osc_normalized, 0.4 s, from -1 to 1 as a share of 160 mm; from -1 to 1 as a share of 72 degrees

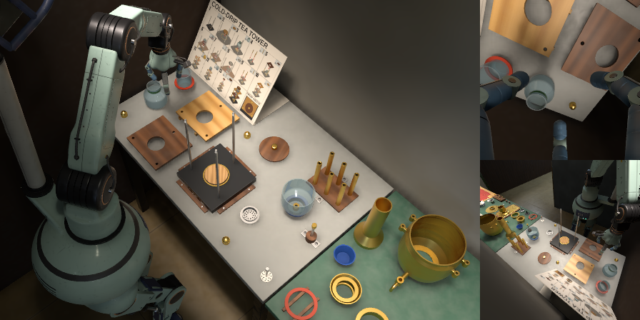R 459 271 944, 0 -1 -100, -99 15 0, 79, tips 0 -48 146, 41 24 146, -42 24 147. Base. Camera -240 -749 2256, 40 39 -83, 70 -72 1

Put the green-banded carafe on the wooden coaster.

[0.110, 0.564, -0.314, 0.001, 0.001, 0.118, -0.13, 0.000, 0.000, 0.000, 0.000, 0.000, 0.000, 0.000, 0.000, 0.000, 0.000, 0.000, 0.000]
